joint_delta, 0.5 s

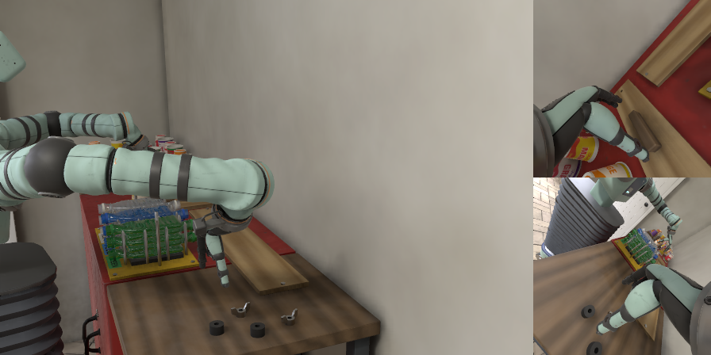R joints 67 106 -77 60 -77 126 17, 345 -598 115, 1 1 -100, 3 100 1, 53, tips 13 -6 105, 13 82 106, 6 37 62. L joints 82 60 -63 110 85 -87 85, 549 135 84, 0 0 -100, -98 20 1, 81, tips 13 10 103, 18 -89 104, 3 -90 105. Torso joints 221. Base. Camera -54 -1397 506, 52 82 -25, 84 -54 -2

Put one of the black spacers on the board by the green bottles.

R508476406498576411498501t499499500i500502499m500500500 L500500500500500500500500 B500500500
